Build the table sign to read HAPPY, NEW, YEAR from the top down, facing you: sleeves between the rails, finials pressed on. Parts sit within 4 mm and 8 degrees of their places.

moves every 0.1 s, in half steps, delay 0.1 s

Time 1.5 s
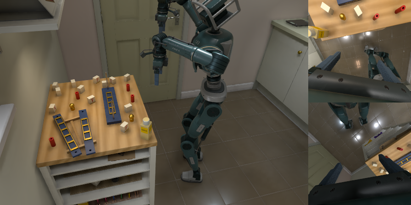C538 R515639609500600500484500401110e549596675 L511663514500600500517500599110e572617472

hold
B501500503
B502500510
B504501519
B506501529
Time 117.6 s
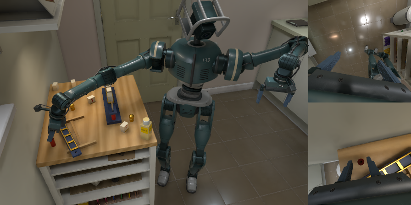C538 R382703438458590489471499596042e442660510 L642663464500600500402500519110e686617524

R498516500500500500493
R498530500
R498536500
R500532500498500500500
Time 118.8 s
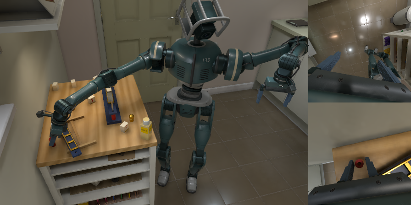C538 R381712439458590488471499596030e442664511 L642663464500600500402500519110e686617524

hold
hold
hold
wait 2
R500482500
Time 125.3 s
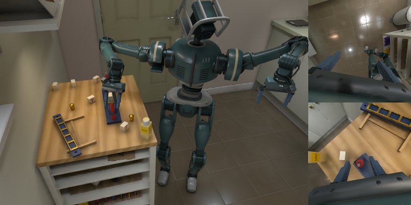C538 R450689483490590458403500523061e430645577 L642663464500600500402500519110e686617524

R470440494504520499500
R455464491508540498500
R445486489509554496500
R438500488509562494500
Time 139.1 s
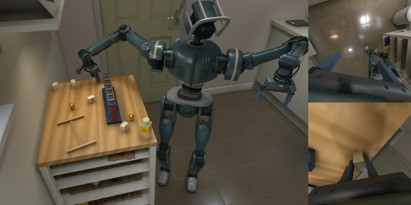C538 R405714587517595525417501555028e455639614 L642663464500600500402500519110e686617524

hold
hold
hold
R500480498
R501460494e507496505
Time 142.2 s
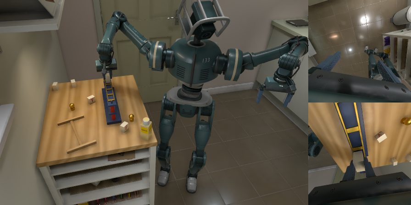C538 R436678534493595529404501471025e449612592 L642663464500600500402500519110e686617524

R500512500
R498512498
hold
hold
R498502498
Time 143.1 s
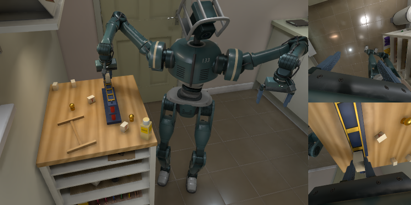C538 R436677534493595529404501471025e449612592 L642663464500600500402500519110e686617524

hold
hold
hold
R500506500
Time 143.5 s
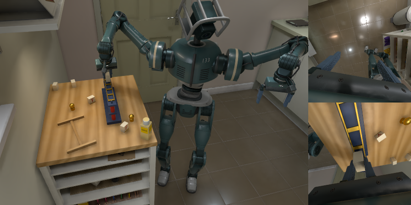C538 R436676534493595529404501471025e449612592 L642663464500600500402500519110e686617524

R498514500
R498516500
R500512500
R502510500
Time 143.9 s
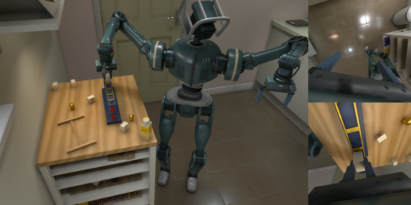C538 R436679534493595529404501471025e449612592 L642663464500600500402500519110e686617524

R502510500
R500508500
hold
hold
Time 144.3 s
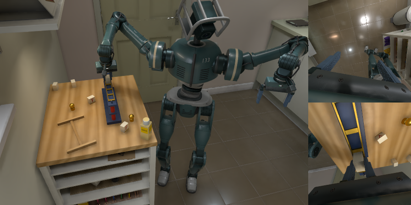C538 R436680534492595529404501471025e448612592 L642663464500600500402500519110e686617524

hold
R502502500502500498514
hold
R500500500500500500500
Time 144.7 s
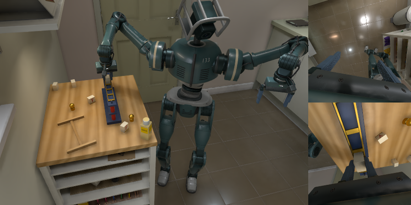C538 R436681534493595529404502471039e448613591 L642663464500600500402500519110e686617524

hold
R500490502500500500507
R500472500
R493456497500502500500
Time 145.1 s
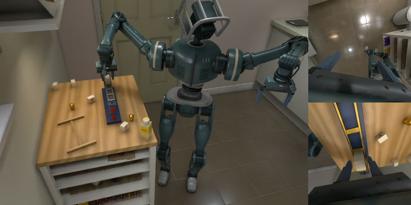C538 R436679534493595529404502471046e448612592 L642663464500600500402500519110e686617524

R483450495498506500500
R467458490494520499500
R454476485489538498500
R447502482487548498500
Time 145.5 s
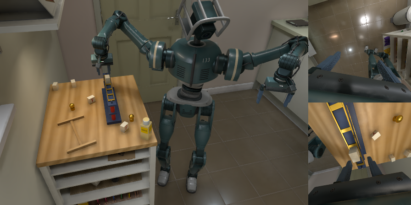C538 R431669533496596527402501482046e449611592 L642663464500600500402500519110e686617524

R445530482484556501500
R448556486482564504500
R451574489479572506500
R453586491479578508500
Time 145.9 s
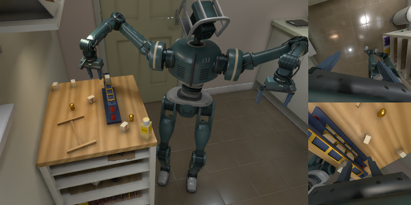C538 R420678529505599514404501527046e447613590 L642663464500600500402500519110e686617524

R456590493480580512500
R462586493486560511500
R471576496493528507500
R481560498498508502500
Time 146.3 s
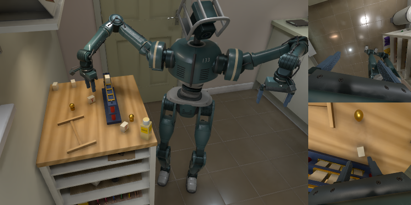C538 R410699528501600500429501570046e444617589 L642663464500600500402500519110e686617524

R492542500
R498522500
hold
hold
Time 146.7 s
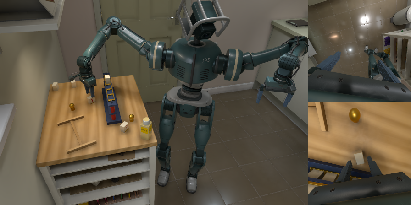C538 R409705528501600500430501571046e442619588 L642663464500600500402500519110e686617524

hold
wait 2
R500516500498500502493
R500532498
R500538498
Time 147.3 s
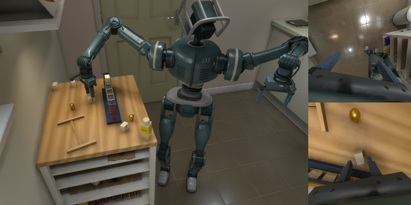C538 R409706528500600500429500571040e442619588 L642663464500600500402500519110e686617524

R500536500
R500526500
R500516500
R500508500
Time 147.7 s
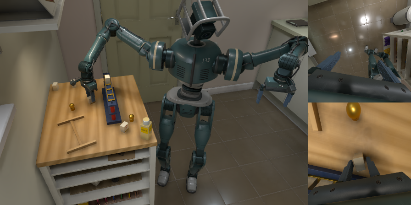C538 R409714528500600500429500571039e440621586 L642663464500600500402500519110e686617524

hold
hold
R500500500500500500461
hold
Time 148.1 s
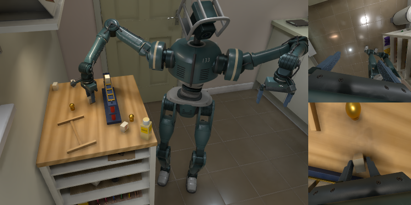C538 R409714528500600500429500571036e440621586 L642663464500600500402500519110e686617524

hold
hold
hold
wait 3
R500478500
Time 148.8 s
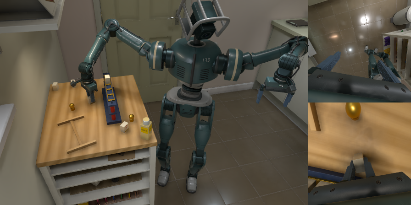C538 R409714528500600500429500571025e440621586 L642663464500600500402500519110e686617524

R502454502500498500500
R508426511500494500500
R517406523500484500500
R525400534500456500500
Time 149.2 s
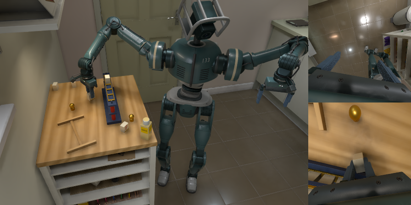C538 R409705529500600500428500569025e443618588 L642663464500600500402500519110e686617524

R531404541500430500500e548488556
R536410546502418500500
R540418545502418498500e543516561
R545438540502430498500e528540558
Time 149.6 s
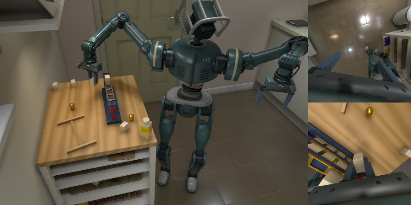C538 R416684537500600499405500530025e455613601 L642663464500600500402500519110e686617524

R547460531500442498500e516554552
R554484524500448500500e518544539
R557500519502454500500e517540533
R543508512502472500500e506536521
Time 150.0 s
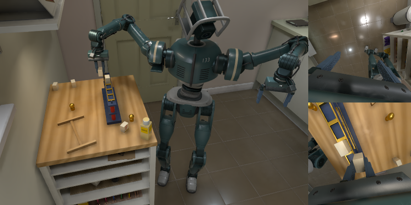C538 R426674544501600499401500483025e460622612 L642663464500600500402500519110e686617524

R522512506e500526512
R509510502500500498500e499514504
hold
hold
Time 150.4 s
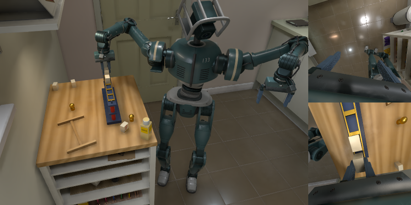C538 R433676546501600499404501471025e461628616 L642663464500600500402500519110e686617524

hold
hold
R498508498
R496514499500500498500
R496516501
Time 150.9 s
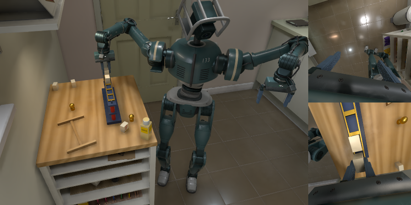C538 R433676546501600499404501471025e461628615 L642663464500600500402500519110e686617524

R498514500
R500512500
R502510500
R500506500
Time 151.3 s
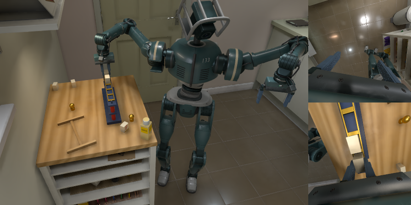C538 R432679546502600499404502471025e461629616 L642663464500600500402500519110e686617524

R500502500
hold
hold
R500500500500500500514
hold
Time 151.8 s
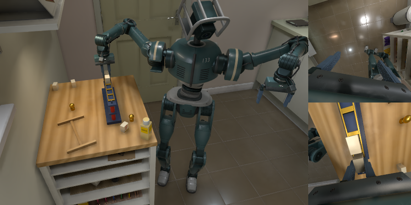C538 R432680546502600499404502471026e461629616 L642663464500600500402500519110e686617524

hold
hold
R500490500500500500521
R500470500
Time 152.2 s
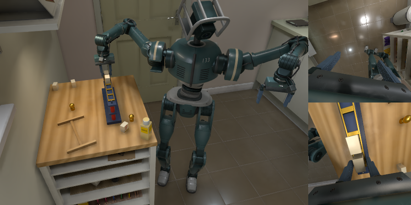C538 R432680546502600499404502471043e461629616 L642663464500600500402500519110e686617524

R491454498500498500500
R478448494502494500500
R461458489504488501500
R446478486504478501500
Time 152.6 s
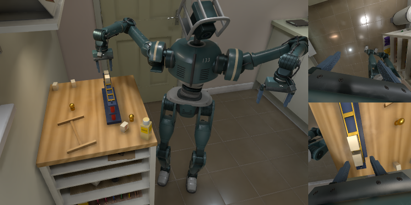C538 R430671545502600500405502469060e460627614 L642663464500600500402500519110e686617524

R431500491507468503500
R415516503507460505500
R403530515507454507500
R394540523510450508500
